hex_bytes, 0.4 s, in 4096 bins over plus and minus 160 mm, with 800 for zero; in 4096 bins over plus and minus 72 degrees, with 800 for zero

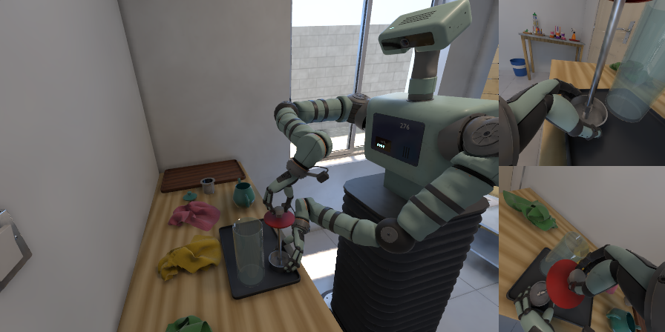R 64 374 545, 0 100 -2, -100 0 -5, 22, tips 13 22 105, 19 56 105, 3 57 105. L 67 567 548, -77 58 -28, -34 0 94, 63, tips 13 -3 105, 17 -78 105, 3 -79 105. Base. Camera 592, -2 39 92, 100 6 0

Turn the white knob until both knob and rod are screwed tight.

80F7FF7F4805801A36EA38008008008008008008008008008007F7801800800800657800800800800800800800800800800800800
